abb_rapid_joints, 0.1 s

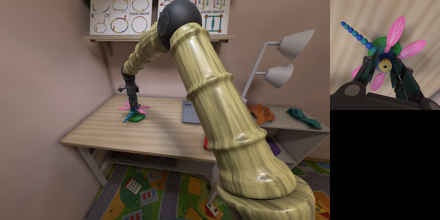R joints 135 -3 17 74 -11 -62 118, 879 -41 121, 0 0 -100, 99 -15 0, 41. Torso joints 402. Base. Head -19 33. Camera 135 -30 530, 79 -27 -55, -32 -95 0
MoveAbsJ [134.7,-3.2,16.9,74.3,-10.9,-61.7,118.2], vmax, fine, tool0;
g_MoveTo 40.7;
Set_torso [402.0];
Set_base [0.0,0.0,0.0];
Set_head [-18.9,33.2];

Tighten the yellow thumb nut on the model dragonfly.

MoveAbsJ [133.2,0.6,22.6,74.1,-18.7,-62.9,97.5], vmax, fine, tool0;
Set_head [-18.8,33.2];
